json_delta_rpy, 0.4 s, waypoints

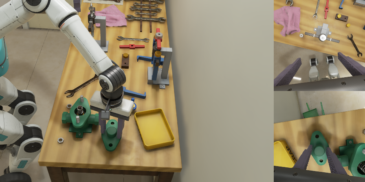R 434 -533 27, 0 0 -100, -77 64 0, 49. L 441 -4 237, 0 0 -100, 0 -100 0, 128. Base. Camera 249 -1085 863, 30 62 -73, 93 -36 7

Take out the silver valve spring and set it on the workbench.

{"right": {"position": {"x": -9.3, "y": 9.0, "z": 50.2}}, "left": {"position": {"x": 0.0, "y": 0.0, "z": 0.1}}}
